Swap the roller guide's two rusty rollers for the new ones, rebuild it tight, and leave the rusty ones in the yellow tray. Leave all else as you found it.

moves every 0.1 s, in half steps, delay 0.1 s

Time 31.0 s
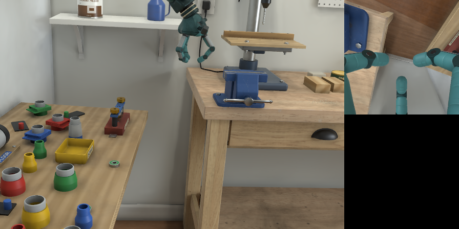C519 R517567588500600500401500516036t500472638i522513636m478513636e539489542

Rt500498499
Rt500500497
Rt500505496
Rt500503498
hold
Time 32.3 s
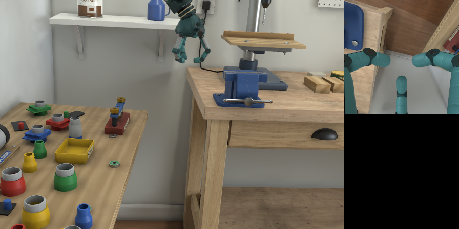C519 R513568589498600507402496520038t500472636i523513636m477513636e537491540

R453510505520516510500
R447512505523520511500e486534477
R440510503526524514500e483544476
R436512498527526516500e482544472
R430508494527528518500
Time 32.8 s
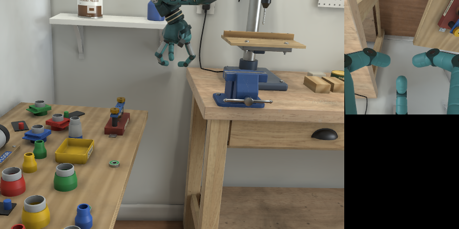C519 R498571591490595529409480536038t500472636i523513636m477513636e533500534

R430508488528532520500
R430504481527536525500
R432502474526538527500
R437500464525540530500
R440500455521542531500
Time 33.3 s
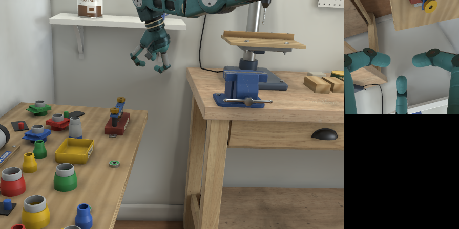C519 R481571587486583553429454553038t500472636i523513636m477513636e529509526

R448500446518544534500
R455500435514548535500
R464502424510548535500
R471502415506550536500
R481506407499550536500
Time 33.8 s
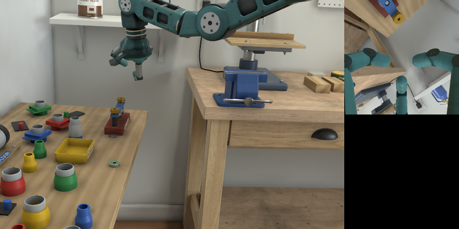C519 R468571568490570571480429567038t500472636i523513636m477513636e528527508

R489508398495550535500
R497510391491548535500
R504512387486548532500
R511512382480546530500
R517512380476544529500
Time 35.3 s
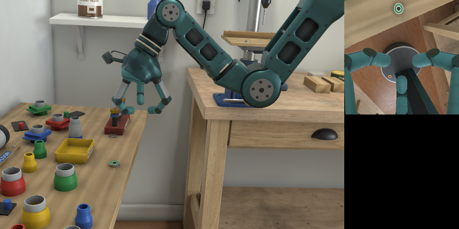C519 R484577481500598520581488557038t500472636i523513636m477513636e551556477

R531494441477512501500
R526494451481510500500
R521494461485508501500
R516496471489506499500
R509498484493504498500
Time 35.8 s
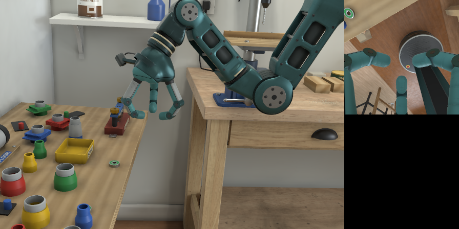C519 R491575466500600502587499550038t500472636i523513636m477513636e558559474

R504498492
R501498497498500501500
hold
R499500503
hold
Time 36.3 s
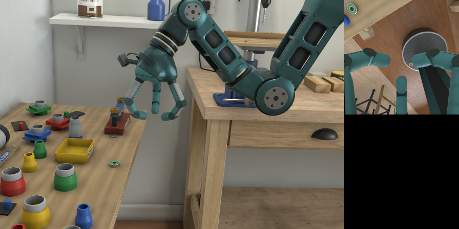C519 R492575465500600500587500549038t500472636i523513636m477513636e558559474

B502500496
B509500487
B517500473
B526499459
R493504505 B533498447
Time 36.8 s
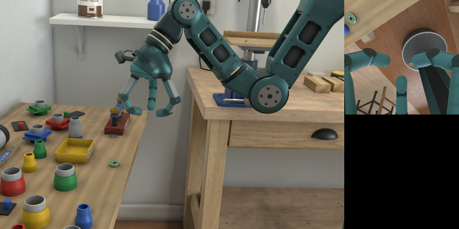C519 R486575474499600500590500543038t500472636i523513636m477513636e552559479

B540498438
B544497432
B547497427
R501500502 B549497424
B549497425
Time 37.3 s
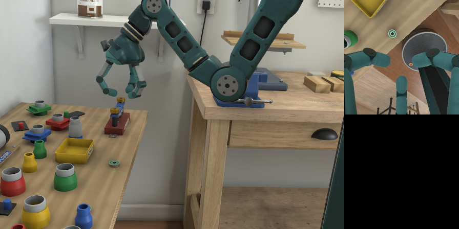C519 R467575513500600500598500519038t500472636i523513636m477513636e533559501

B547497426
B543497432
B539497439
B533498450
B525498463
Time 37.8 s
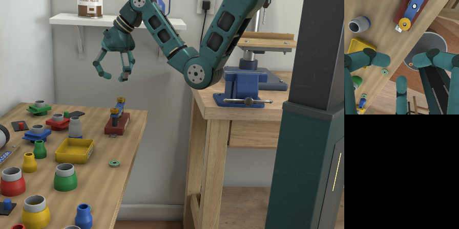C519 R460575554500600500600500494038t500472636i523513636m477513636e521559525

B516499475
B508499488
R502498494
R502498494
hold
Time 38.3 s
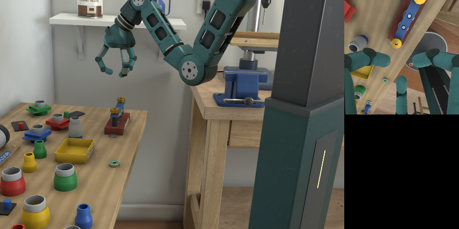C519 R460575561500600500599500490038t500472636i523513636m477513636e519559530

hold
hold
R498514499500502500500 B500500500
R496530495500506500500
R494548491500508500500
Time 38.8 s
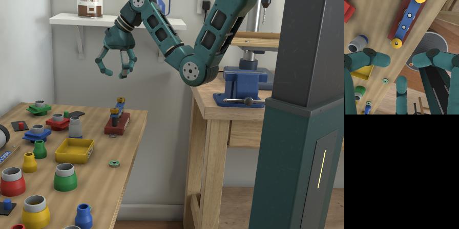C519 R459578560500600500599500488038t500472636i523513636m477513636e521560528

R493562490500510500500
R491570491500510500500
R493568493500510500500
R495554494502508501500
R495538494502506501500
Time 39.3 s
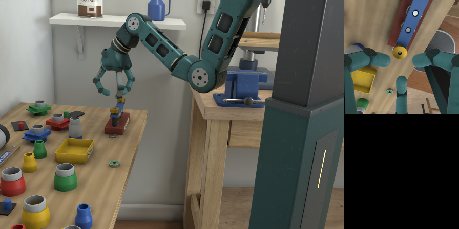C519 R458594558501600500598499480038t500472636i523513636m477513636e526562524

R498520496
R500506500500502500500
R500500500
hold
R500500500
hold
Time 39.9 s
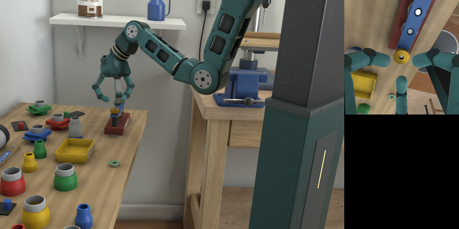C519 R457598557500600500597500478038t500472636i523513636m477513636e527563522

Re504490498
R500502500e508482496
Re508474496
Re509472494
Re509466494
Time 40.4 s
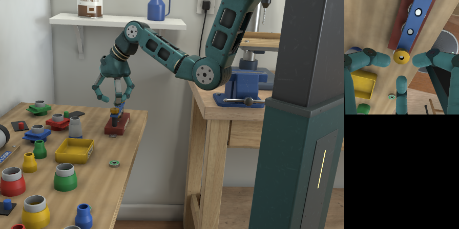C519 R457598557500600500597500478038t500472636i523513636m477513636e529558521

Re509464494
Re508462496
Re508462496
R500500500e507462497
Re505464496
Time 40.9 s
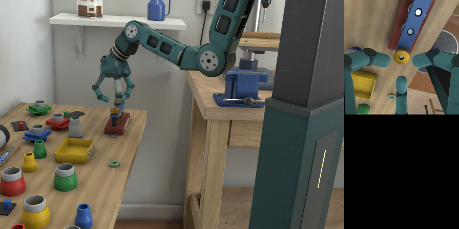C519 R457598557500600500597500478038t500472636i523513636m477513636e530548520

Re504468498
R500498500e504474498
Re503480500
hold
hold
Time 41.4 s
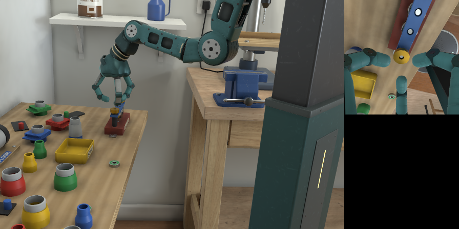C519 R457598557500600500597500478038t500472636i523513636m477513636e531542520

hold
hold
hold
R500514500
R500530500
R500536500
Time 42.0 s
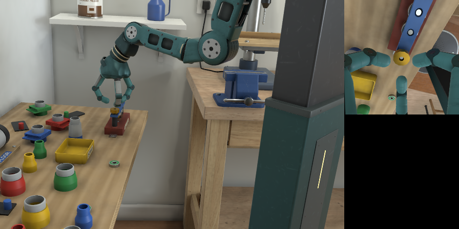C519 R457601557500600500597500478038t500472636i523513636m477513636e531542520

R499534502t500503500i498499500m502499500
R500524500t500505500i496498500m504498500
R500514500
Rt500504500i496498500m504498500
Rt500503500i496498500m504498500
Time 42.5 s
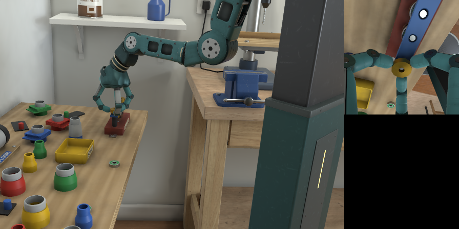C519 R457606558500600500597500478029t500477636i520511636m480511636e531542520

Rt500500501i498499500m504498500
Rt500498500i500500499m504497500
Rt500509494i487492491m513493491
Rt500518487i477487481m521488481
R499500502500492500500t500519487i475486479m523487478
R500498500500460500500m522487480
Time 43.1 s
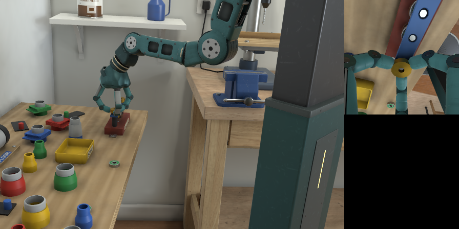C519 R457607557500600500598500478023t500480635i517510635m484509635e531542520

R500498500500426500500
R500498500500402500500
R500498500500388500500t500518488i475486479m523487480
R500498500499380502500t500520485i473485475m526485476
R498498499499380502500t500522483i471483471m528484472
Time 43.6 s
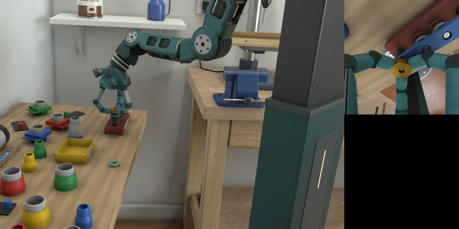C519 R457607558500600501584499554022t500480635i517510635m484509635e523538529

R498498499500380500500t500523482i470483469m529483470
R498496499501378498500
R498496499500378497500
R498496499500380497500
R498496499501380498500
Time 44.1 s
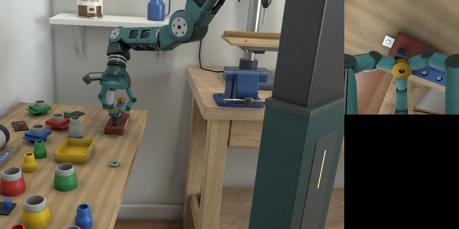C519 R457607558500600500501500600022t500480635i517510635m484509635e509530538

R500496497501378498500
R500496497501378498500
R500496497503378500500
R500496497503378500500
R501496496503378500500
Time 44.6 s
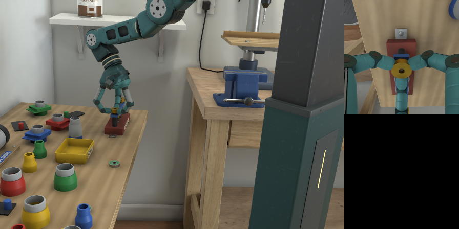C519 R457607558499600499407500536022t500480635i517510635m484509635e494520536

R501498496503378500500
R501498496502378501500
R501496496503378502500
R502496497503378502500
R502498497503378502500
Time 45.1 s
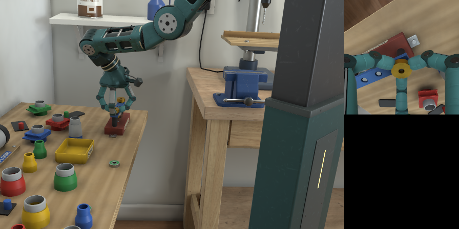C519 R457606558500600498426499433021t500480635i517510635m484509635e506532525

R502498497503376502500
R502496497503378502500
R503496500503378502500
R503496500502382504500
R503496500502390504500
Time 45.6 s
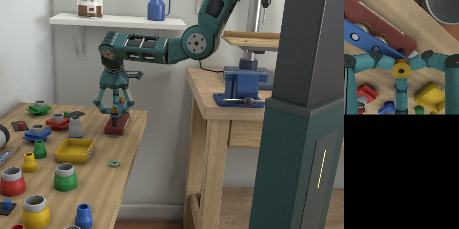C519 R457606558501600499516498401021t500480635i517510635m484509635e521539519

R503496500502406504500t500517487i476487480m523487481
R500496500502448504500t500505497i491495496m508495496
Rt500499500i499500500m501500500
R500498500502504501500t500499500i500500499m500500499
R500500500500518500500t500499499i500500499m499500499
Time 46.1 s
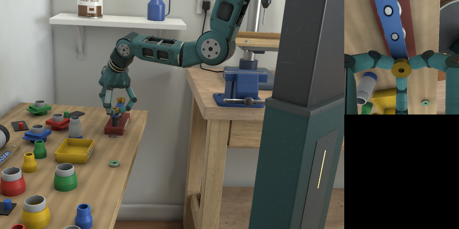C519 R457606557500600500572500430024t500478636i518510636m484509636e529542518

R500500500500550500500t500499499i501500499m499500499
R500500500500580500500t500496499i503502499m495503499
R500500500500602500500t500496500i504503500m494503500
R500498500500614500500t500496501m494503501
R497498500502618501500t500499501i502501501m498501501
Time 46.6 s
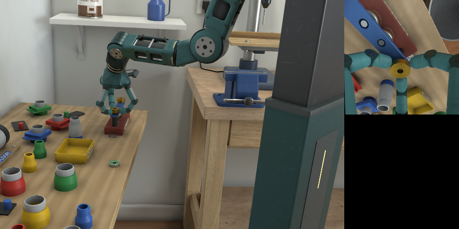C519 R458606557500600499516499401035t500473635i522512635m478513635e520539519

R496500502503618500500t500501501
R497500500501620498500
R498498499498620499500
R500498500498618499500
R500498503500618500500
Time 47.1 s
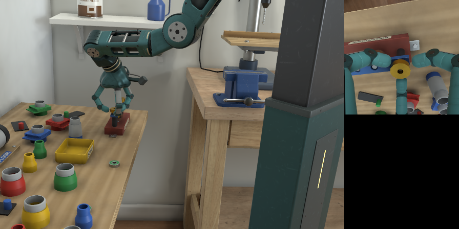C519 R457606557500600500419500441036t500474637i523513636m477513636e501529527

R500498503500618500500
R499500502498618499500
R499500502498620499500
R500498503500620500500
R502500501500620500500
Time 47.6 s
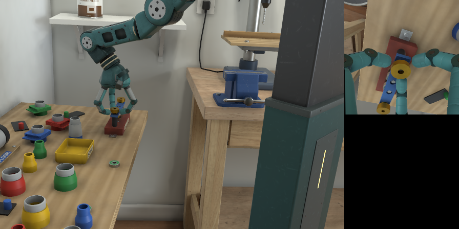C519 R457606557500600500411500545036t500474637i523513636m477513636e494520539

R503500500499618502500
R503500500499618502500
R503500500500618500500
R500500500500618500500
R500500500499620502500
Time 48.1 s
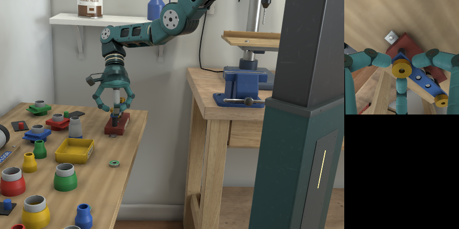C519 R457606558501600501499499600036t500474637i523513636m477513636e510530538

R501500498499620502500
R503500500500618500500
R503500500500618500500
R501502498502618501500t500501500i499500500
R501502498502612501500t500505500i496498500m504498500
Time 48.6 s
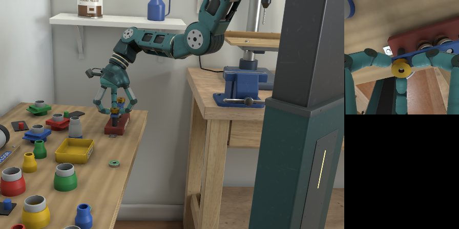C519 R457606558501600500589500546036t500474637i523513636m477513636e526540526

R501500498500604500500
R498500499500586500500t500504500i496498500m504498500
R498500499502548501500t500499499i496498500m504498500
Ri501500500m504498500
Rt500498500m504498500
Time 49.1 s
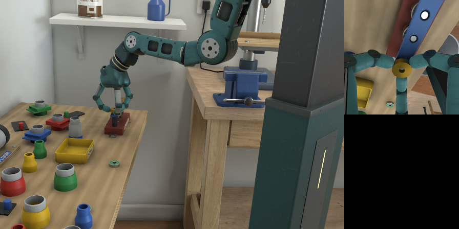C519 R457606558500600500597500477027t500477636i519511637m481511636e531542520

Rt500508496i489494493m510494493
R500500500500484500500t500516491i480488485m518490485
R499500502500448500500t500514492i482489487m516491487
R499500502500418500500t500510495i486492491m512493491
R500500500500398500500t500508495i488493492m510494493
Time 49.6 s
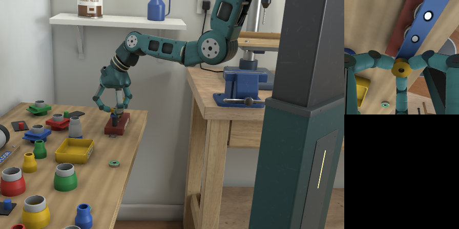C519 R457606557500600500600500494023t500479635i517510635m484509635e530541521

R500500500500386500500
R497500500498380499500t500508495
R497500500498378499500
R498498499500378500500t500507496i488494493m509495494
R498498499500380500500i489494493
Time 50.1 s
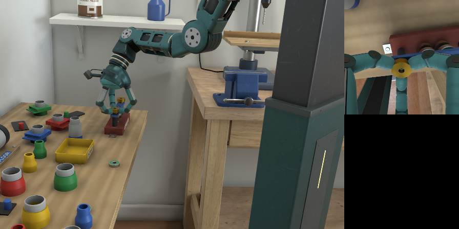C519 R457606558500600500557500582023t500479635i518510635m484509635e518536532

R498500499501380498500t500506497i489494494
R498500499501380498500i490495494
R498500496501380498500i490495494m509495495
R498500496501378498500i490495494
R500500497501378498500i490495494
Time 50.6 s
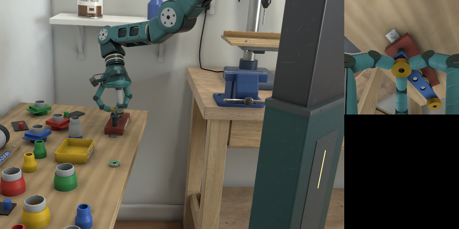C519 R457606558499600500443499582024t500479635i518510635m483510635e498522540

R500500497501378498500i490495494
R501500496503378500500
R501500496503378500500
R501500496503378500500
R502500497503378500500
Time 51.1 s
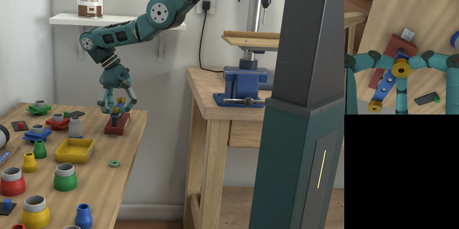C519 R457606558499600499400499497024t500479635i517510635m483510636e496523533

R502500497504378501500i490496494
R502500497504378501500i490496494
R501500498503378502500i490496494
R501500498502378501500i490496494
R503500500503378502500i490496494
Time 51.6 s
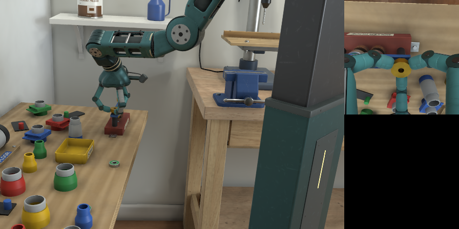C519 R457606558500600498468499405024t500479635i517510635m483510636e514537521

R503500500503378502500i490496494
R503500500502384504500i490496494m508495495
R503500500500392503500i490496494
R502500501502418504500t500504498i494498497m505497497
Rt500501500i499500500m501500500
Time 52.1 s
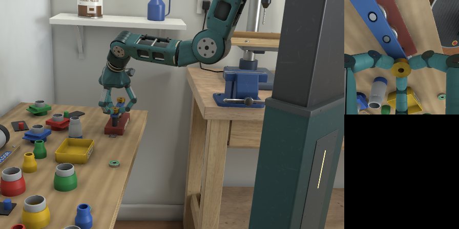C519 R457606557501600499559498419024t500478635i517510635m484509636e527541519

Rt500499500i501500500m499500500
R500500500502506501500t500498500i501501500m499501500
R500500500500526500500t500498500i501501500m498501500
R500500500500560500500t500497500i502501500m498501500
R499500502500588500500t500497500i503502500m497502500
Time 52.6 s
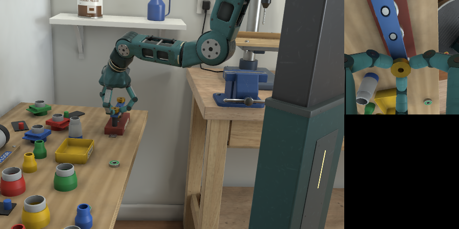C519 R457606557501600500561499421029t500476636i519511636m481511636e528541518

R497500500500606500500
R497500500502616501500t500500499i501501500
R497498500502618501500t500501500m498501500
R497498500500618500500i501500500
R497500500498618499500t500500501
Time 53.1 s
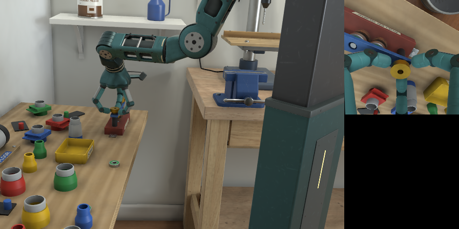C519 R457606557499600500476500403034t500474635i522513636m479512636e515537521

R497500500498620499500
R500498500498620499500
R500498500500618500500
R500498503500618500500
R500498503498618499500
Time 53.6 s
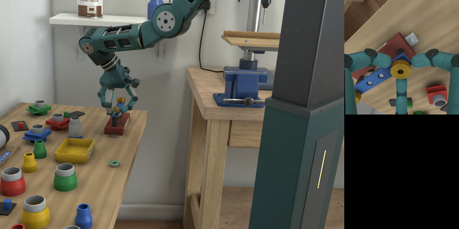C519 R457606557499600500401499487035t500474636i522513636m478513636e496523533

R502500501498620499500
R502500501500620500500
R502500501500618500500
R500500500499618502500
R500500500499618502500
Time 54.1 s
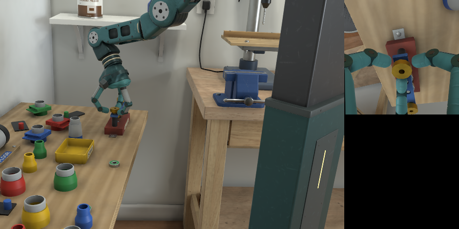C519 R457606558500600501443500582035t500474636i522513636m478513636e501524540

R502500501500618500500
R503500500500618500500
R501500498499620502500
R501500498499620502500
R501500498500618500500
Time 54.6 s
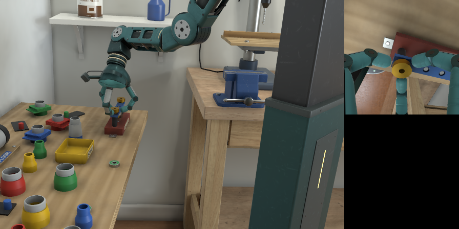C519 R457606558500600500548500588035t500474636i522513636m478513636e518536533

R501500498500618500500
R501500498502616501500t500503500i498499500m502499500
R501502498502610501500t500505500i496498500m504498500
R500502500502602501500t500505500
R498500499502574501500t500504500i496498500m504498500
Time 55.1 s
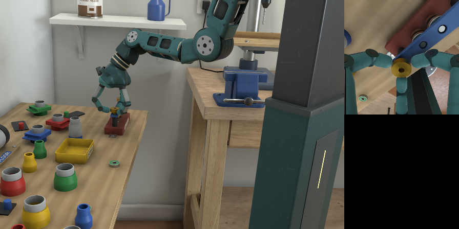C519 R457606558501600500599499511032t500476636i521512636m479512636e529541523

R498500499502534501500t500498500i499499500m504498500
R500500500500508500500i501500500m504498500
Rt500501499i497498499m502499499
Rt500505498i494496497m504497497
R500500500500500500500t500507497i491495495m507496495
